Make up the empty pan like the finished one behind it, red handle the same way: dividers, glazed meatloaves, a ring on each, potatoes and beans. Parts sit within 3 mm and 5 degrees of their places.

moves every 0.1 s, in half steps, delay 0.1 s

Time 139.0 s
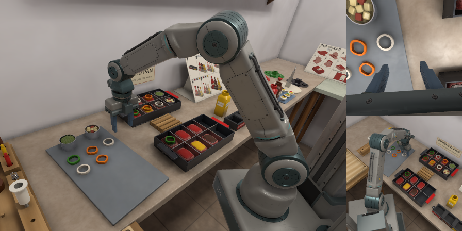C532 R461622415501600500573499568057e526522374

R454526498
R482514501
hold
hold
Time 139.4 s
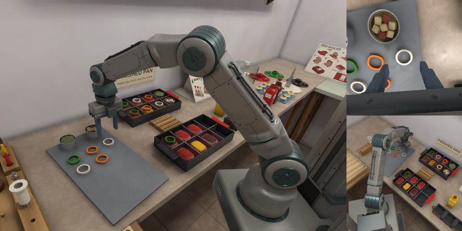C532 R450626414501600500573499569057e518530375

R500500500
R500512498500500500497
R502534498
R502552498500500500497
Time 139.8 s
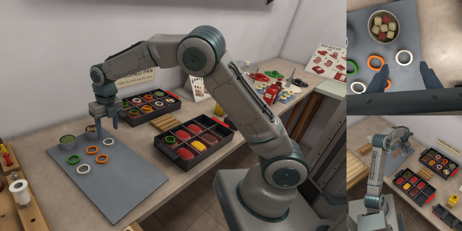C532 R450627414501600500573500568054e518530375

R502558500
R500548500500500502497
R500536500
R500520500
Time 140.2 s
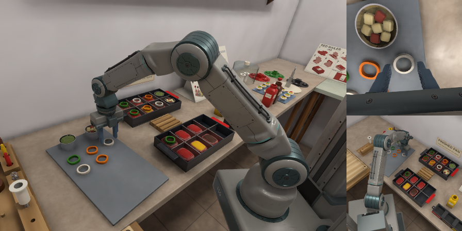C532 R450638414501600500573500568048e515533377

R500510500
hold
hold
R500500500500500500497
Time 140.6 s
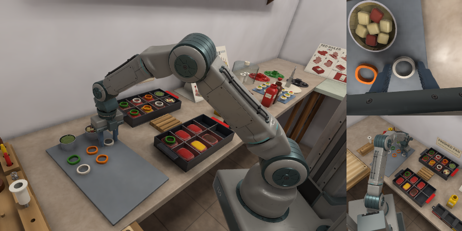C532 R450641414500600500573500568048e514534377

hold
hold
R500500500500500500497
hold
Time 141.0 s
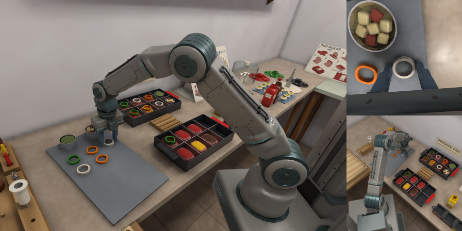C532 R450641414500600500573500568043e514534377

R500500500500500500497
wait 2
R500498500
R500484500500500500497
R504466500
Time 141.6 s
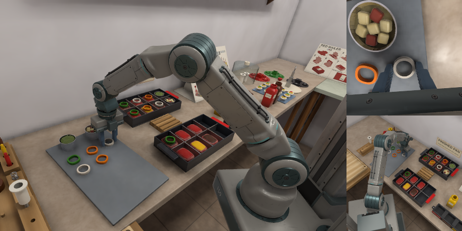C532 R450640414500600500573500568042e514534377

R516440503
R536422508
R563430515
R587452520
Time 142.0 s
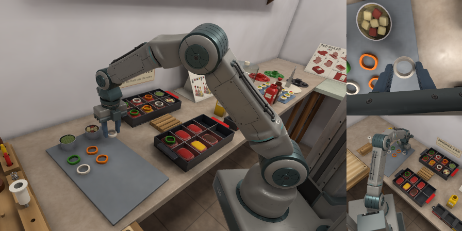C532 R455628415500600500573500569041e520528376

R603478523
R607490525
R609498525
R607500523
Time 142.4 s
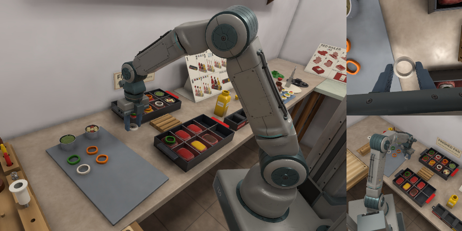C532 R476623420500600500573501568041e533517376

R607500523
R607500525
R607500525
R607500525
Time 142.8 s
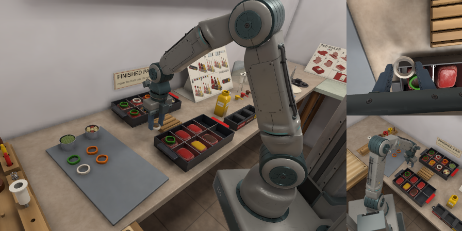C532 R498623425500600499573501568041e546510376

R607502525
R603508523
R583520518
R557526513500500498500
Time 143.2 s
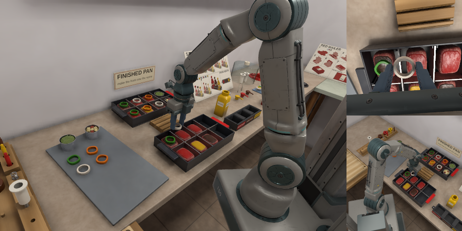C532 R520624430499600499573501568041e556506377

R530520507
hold
R502500500
hold
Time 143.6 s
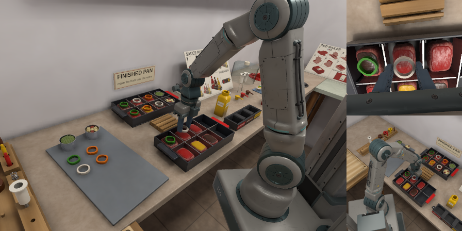C532 R525627431500600499573500569041e558506379

R500502500
R500514500
R502526498
R502528498
R502522498
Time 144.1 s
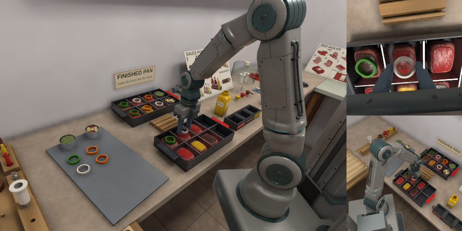C532 R525630431500600499573500569041e556507380

R500512500
hold
hold
hold
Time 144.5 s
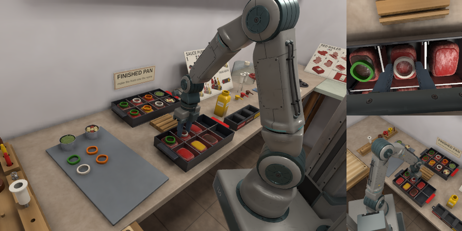C532 R526633431500600499573500568041e554508381

R500500500500500500509
hold
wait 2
R500488500
R500468500
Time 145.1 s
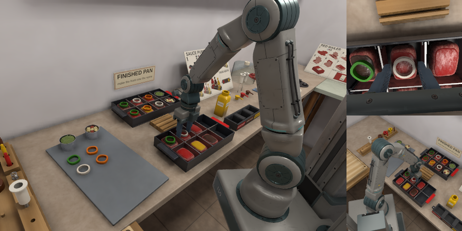C532 R526633431500600499573500568050e554508381

R484452491500500500507
R455444476
R428452461
R408472450
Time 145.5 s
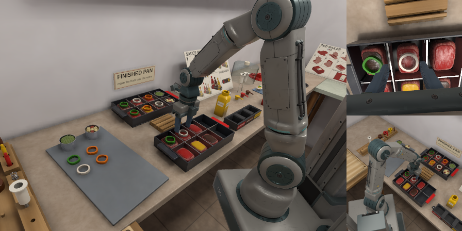C532 R522625429500600499573500568057e558505376

R402490447
R398498445500498500500
R398500445
R398500445
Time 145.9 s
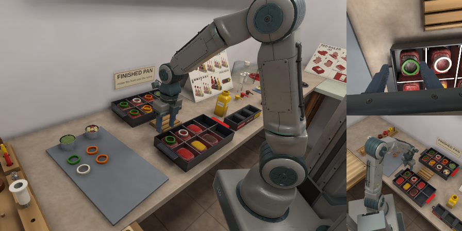C532 R502621418501600500573500569057e553506372

R398500445
R400500445
R400500445
R400500445498498500500
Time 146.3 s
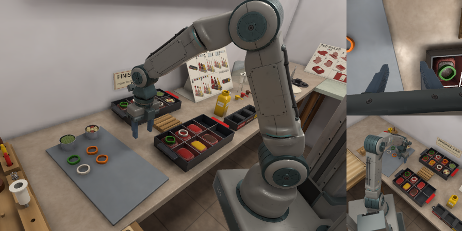C532 R481621407501600500572499569057e542511369

R398502445
R398508445
R412516452
R434526465
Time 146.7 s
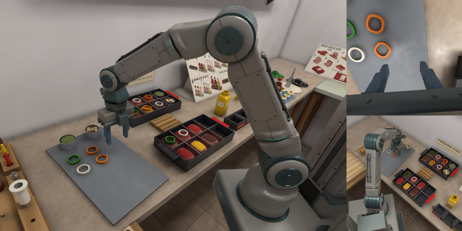C532 R460622395501600499572500570057e529518366

R461526480
R482516491500498502500
hold
hold
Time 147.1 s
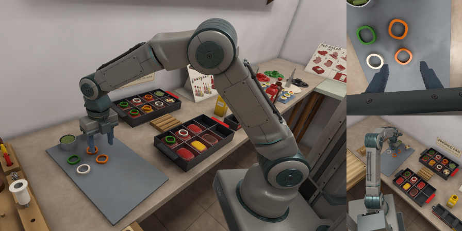C532 R450626390501600499572500570057e522524365

hold
R500522500500500500497
R500546498
R498560498500500500497
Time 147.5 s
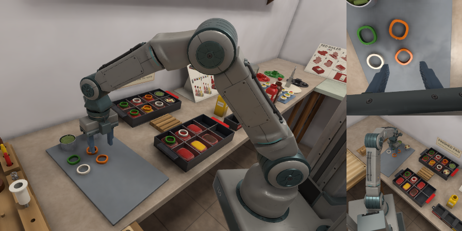C532 R451627390501600499571500570054e522524365

R498554500
R500542502500500500497
R500528502
R500516500
